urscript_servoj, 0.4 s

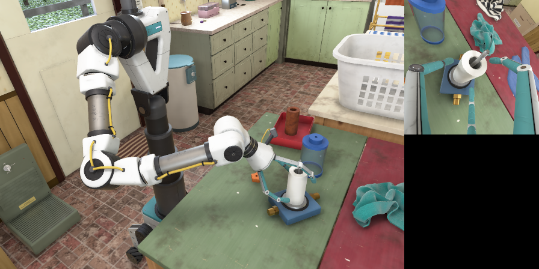R joints 30 39 -34 102 -135 59 -88, 636 -85 123, 60 38 -70, 55 -83 2, 102, tips 0 -58 200, 50 28 199, -49 29 199. Torso joints 438. Camera 785 -776 771, -48 68 -56, 84 54 -7
servoj([0.5153, 0.6756, -0.5962, 1.7853, -2.3482, 1.0225, -1.5424])
rq_move(107)
set_thumb([0.000, -0.058, 0.200])
set_index([0.050, 0.028, 0.199])
set_middle([-0.049, 0.029, 0.199])
set_torso([0.438])

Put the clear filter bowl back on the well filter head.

servoj([0.4809, 0.7815, -0.5261, 1.9519, -2.2893, 1.0996, -1.4858])
rq_move(72)
set_thumb([0.000, -0.069, 0.200])
set_index([0.060, 0.034, 0.199])
set_middle([-0.060, 0.035, 0.199])
